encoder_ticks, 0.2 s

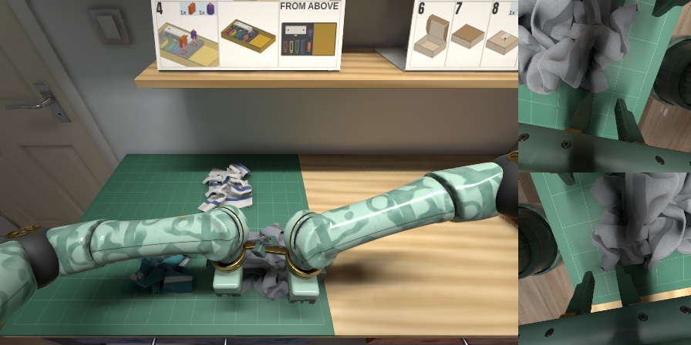R joints 90 26 -114 120 92 -80 32, 339 -74 842, -1 5 -100, 100 -1 -1, 32. L joints 63 25 -84 115 95 -112 33, 350 52 841, -1 -5 -100, -100 1 1, 32. Torso joints 326. Base. Head 0 43. Camera 154 0 1367, 73 0 -68, 0 -100 0
3073,2344,752,3414,3098,1142,2413,32,2764,2337,1096,3358,3133,774,2420,32,326,0,0,2048,2049,2537

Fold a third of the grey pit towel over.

3063,2344,749,3406,3087,1147,2408,32,2754,2336,1096,3347,3120,782,2407,32,326,0,0,2048,2049,2538
